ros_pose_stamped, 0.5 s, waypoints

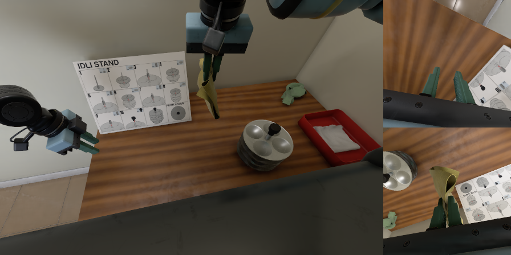R 453 -118 353, 15 0 -99, 17 99 2, 6. L 450 247 144, 5 -25 -97, 99 16 1, 29. Base. Camera 153 -14 567, 58 -12 -80, -20 -98 0
right_pose: {position: {x: 0.4532, y: -0.1175, z: 0.3533}, orientation: {x: 0.085, y: 0.994, z: 0.005, w: 0.074}}
right_gripper: {position: 0.0061}
left_pose: {position: {x: 0.4504, y: 0.2472, z: 0.1440}, orientation: {x: 0.642, y: 0.756, z: -0.081, w: 0.100}}
left_gripper: {position: 0.0289}
base: {forward: 0.0000, left: 0.0000, turn_left: 0.000}

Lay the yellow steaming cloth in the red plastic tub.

right_pose: {position: {x: 0.4528, y: -0.1178, z: 0.3531}, orientation: {x: 0.084, y: 0.994, z: 0.006, w: 0.074}}
right_gripper: {position: 0.0065}
left_pose: {position: {x: 0.4502, y: 0.2469, z: 0.1442}, orientation: {x: 0.642, y: 0.756, z: -0.081, w: 0.100}}
base: {forward: 0.0104, left: -0.0773, turn_left: 0.003}
